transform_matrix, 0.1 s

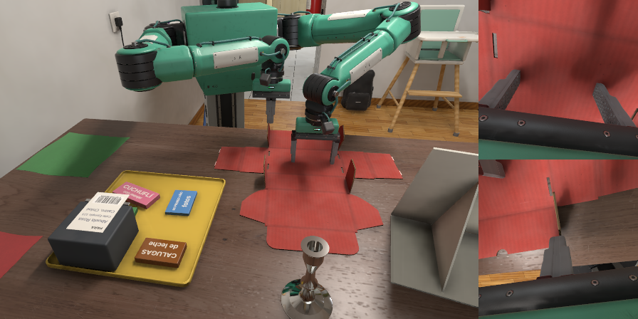R 419 51 85, 9 -4 -100, -35 -94 1, 0. L 568 134 15, 1 0 -100, -36 -93 0, 100. Base. Camera 1264 -242 504, -82 18 -54, 23 97 -2
right matrix: 0.931 -0.353 0.087 0.419 -0.351 -0.935 -0.038 0.051 0.095 0.005 -0.995 0.085; gripper: 0.000
left matrix: 0.934 -0.357 0.009 0.568 -0.357 -0.934 -0.004 0.134 0.010 0.000 -1.000 0.015; gripper: 0.100
base: 0.000 0.000 0.000

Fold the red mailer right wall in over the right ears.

right matrix: 0.931 -0.357 0.074 0.444 -0.356 -0.934 -0.029 0.041 0.079 0.000 -0.997 0.087
left matrix: 0.935 -0.355 -0.001 0.566 -0.355 -0.935 -0.005 0.134 0.001 0.005 -1.000 0.005
